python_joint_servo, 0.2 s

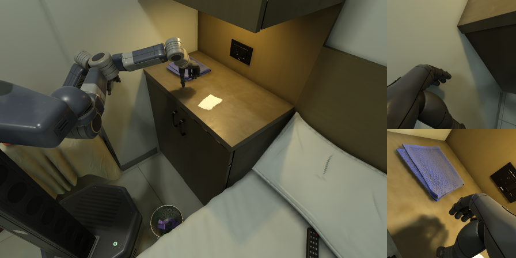R joints -6 96 76 84 -61 -84 -59, 531 -474 873, 3 -1 -100, 95 -30 3, 64, tips 15 8 125, 21 87 125, 4 87 125, -12 87 121, -28 89 109. L joints -38 53 -1 81 -22 -103 28, 530 -74 799, 0 0 -100, -100 0 0, 96, tips 15 12 123, 21 -106 124, 4 -106 125, -13 -107 122, -28 -104 102. Torso joints 358. Camera -321 -631 1417, 69 10 -72, 14 -99 0
right.servo_j([-0.103, 1.681, 1.334, 1.462, -1.070, -1.469, -1.038])
right.gripper.move(0.064)
right.move_thumb(0.015, 0.008, 0.125)
right.move_index(0.021, 0.087, 0.125)
right.move_middle(0.004, 0.087, 0.125)
right.move_ring(-0.012, 0.087, 0.121)
right.move_little(-0.028, 0.089, 0.109)
left.servo_j([-0.663, 0.928, -0.023, 1.422, -0.384, -1.800, 0.490])
left.gripper.move(0.096)
left.move_thumb(0.015, 0.012, 0.123)
left.move_index(0.021, -0.106, 0.124)
left.move_middle(0.004, -0.106, 0.125)
left.move_ring(-0.013, -0.107, 0.122)
left.move_little(-0.028, -0.104, 0.102)
torso.move(0.358)

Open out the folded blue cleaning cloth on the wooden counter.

right.servo_j([-0.071, 1.683, 1.349, 1.263, -1.058, -1.419, -0.960])
right.move_middle(0.004, 0.087, 0.126)
left.move_little(-0.028, -0.105, 0.102)
